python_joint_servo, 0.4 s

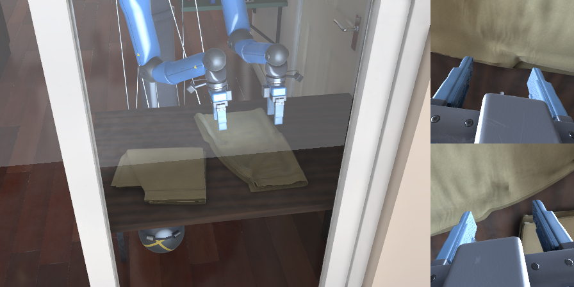R joints -11 6 114 -3 -112 -49, 474 -147 103, 15 -1 -99, 85 -51 13, 78. L joints -21 26 86 1 -103 -99, 574 23 103, 12 -7 -99, -85 50 -14, 77. Torso joints 670. Base. Camera 1570 -1113 1037, -62 53 -58, 65 76 0
right.servo_j([-0.196, 0.107, 1.988, -0.045, -1.954, -0.864])
right.gripper.move(0.078)
left.servo_j([-0.362, 0.447, 1.497, 0.023, -1.804, -1.734])
left.gripper.move(0.077)
torso.move(0.670)
base.move(0.000, 0.000, 0.000)

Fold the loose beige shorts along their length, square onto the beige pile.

right.servo_j([-0.223, 0.117, 1.974, -0.045, -1.949, -0.862])
left.servo_j([-0.338, 0.425, 1.532, 0.023, -1.816, -1.733])
base.move(0.001, 0.001, -0.024)
